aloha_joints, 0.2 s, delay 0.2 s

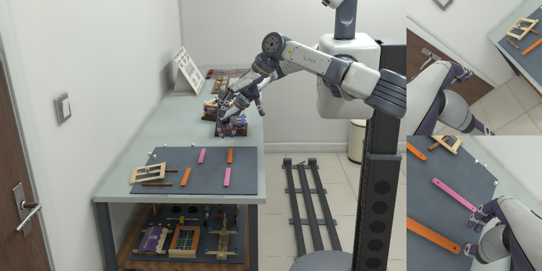R joints 63 44 -85 119 30 -75 74, 502 -119 90, 0 0 -100, 99 11 0, 24, tips 15 27 125, 24 66 125, 6 66 125, -10 40 66, -22 39 59. L joints 66 106 -40 133 94 -74 33, 374 388 368, 0 0 -100, -100 0 0, 96, tips 15 12 123, 21 -106 124, 4 -106 125, -13 -107 122, -28 -104 102. Torso joints 747. Base. Camera 236 1556 761, 20 -91 -37, -98 -20 -6
[1.160, 1.848, -0.703, 2.323, 1.634, -1.283, 0.584, 1.00, 0.015, 0.012, 0.123, 0.021, -0.106, 0.124, 0.004, -0.106, 0.125, -0.013, -0.107, 0.122, -0.028, -0.104, 0.102, 1.092, 0.774, -1.486, 2.085, 0.530, -1.309, 1.299, 0.25, 0.015, 0.027, 0.125, 0.024, 0.066, 0.125, 0.006, 0.066, 0.125, -0.010, 0.040, 0.066, -0.022, 0.039, 0.059, 0.747, 0.000, 0.000, 0.000]

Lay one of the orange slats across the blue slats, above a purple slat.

[1.161, 1.848, -0.702, 2.326, 1.633, -1.284, 0.587, 1.00, 0.015, 0.012, 0.123, 0.021, -0.106, 0.124, 0.004, -0.106, 0.125, -0.013, -0.107, 0.122, -0.028, -0.104, 0.102, 1.033, 0.612, -1.545, 2.030, 0.414, -1.370, 1.396, 0.25, 0.014, 0.027, 0.125, 0.024, 0.066, 0.125, 0.006, 0.066, 0.125, -0.010, 0.040, 0.066, -0.021, 0.039, 0.059, 0.747, 0.000, 0.000, 0.000]
